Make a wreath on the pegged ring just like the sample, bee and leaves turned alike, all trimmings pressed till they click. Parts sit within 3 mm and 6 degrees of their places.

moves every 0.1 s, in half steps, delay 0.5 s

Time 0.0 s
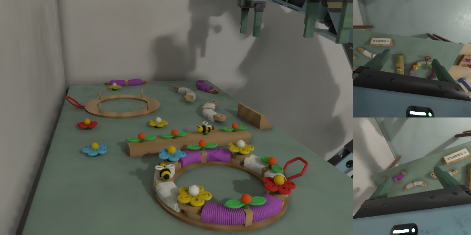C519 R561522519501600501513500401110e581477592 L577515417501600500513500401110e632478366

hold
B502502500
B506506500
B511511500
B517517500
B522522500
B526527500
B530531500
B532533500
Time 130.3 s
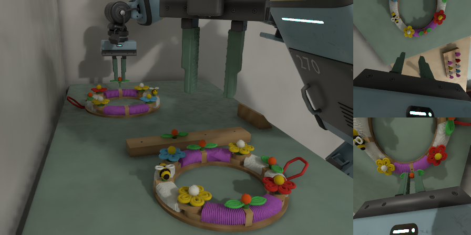C519 R453562514500600499404500473013e522493546 L510524339500600500593500463037e565488288

R500518500
hold
R500506500
R500494500
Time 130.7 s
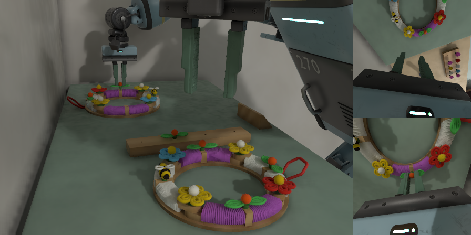C519 R453566514500600499404500473013e521495546 L510524339500600500593500463037e565488288

R500490500
R501490498
R501494498
hold
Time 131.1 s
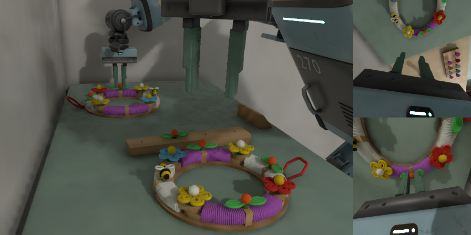C519 R453567514500600499404500473013e521495546 L510524339500600500593500463037e565488288

hold
R500502500
R500506500498500499516
hold
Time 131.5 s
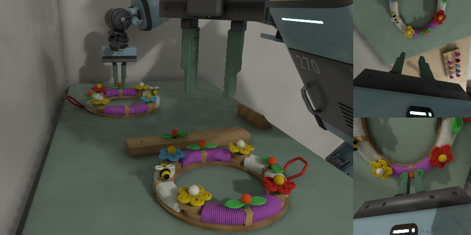C519 R453566514500600499404500473013e521495546 L510524339500600500593500463037e565488288

hold
hold
R500496500
R500478500
R505460494
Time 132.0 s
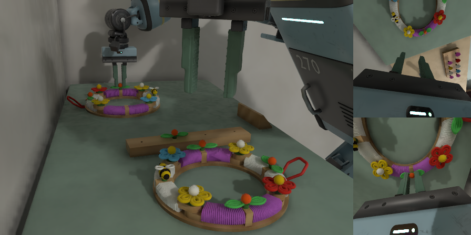C519 R453567514501600499404500473021e521495546 L510524339500600500593500463037e565488288

R520462464
R534474432500498500500e498478496 Le500502500
R544488404
R551494389500498500500
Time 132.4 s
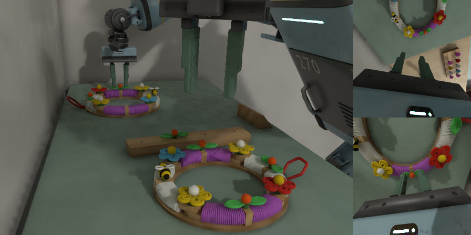C519 R453566514501600499404500473029e521495546 L510524339500600500593500463037e565488288

R555500384
R555500387500498500500e473488464
R555500387e469482456
R555500384500498500500e466484448
